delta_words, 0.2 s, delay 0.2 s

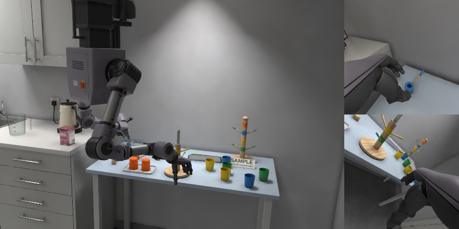R 73 653 1451, 24 97 -1, 59 -13 79, 96, tips 15 -12 123, 26 105 124, 5 106 125, -11 40 66, -27 37 59. L -322 680 2216, 37 89 27, 58 0 -81, 49, tips 15 -15 125, 23 -78 126, 5 -79 126, -11 -40 66, -27 -38 59. Base. Camera 1568, 1 22 98, 100 -3 0

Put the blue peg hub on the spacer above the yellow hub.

R right 0 tipaway 0t500500500i500500500r500499500l500500500 L right 7 down 41 away 10 tipaway 0 open 1t500501500i500500500m500500500r500500500l500500500 B500500500
